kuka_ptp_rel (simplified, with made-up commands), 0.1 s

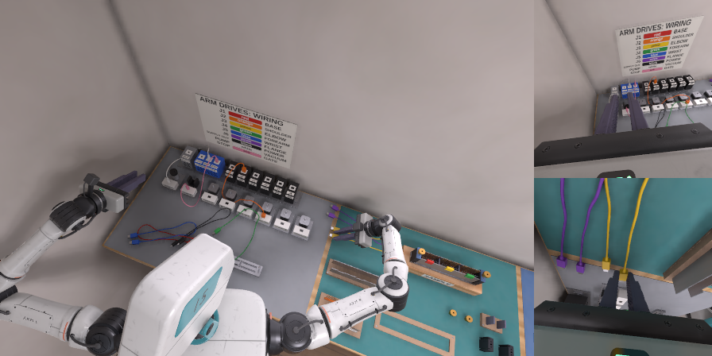R joints 86 73 -115 59 -38 72 72, 448 -484 40, 12 56 -82, -98 21 0, 17. L joints 126 78 -90 125 -91 65 33, 498 257 429, 78 -30 -55, -36 -93 1, 21. Torso joints 389. Base. Camera 4 -145 1274, 51 -2 -86, 1 -100 3

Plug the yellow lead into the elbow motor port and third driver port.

R: PTP_REL {A1 3.73, A2 2.28, A3 1.36, A4 2.88, A5 -3.02, A6 2.01, A7 3.24}
R: GRIP(0.0)
L: PTP_REL {A1 -0.82, A2 -0.80, A3 -0.35, A4 1.67, A5 -2.08, A6 -0.64, A7 2.80}
L: GRIP(37.9)
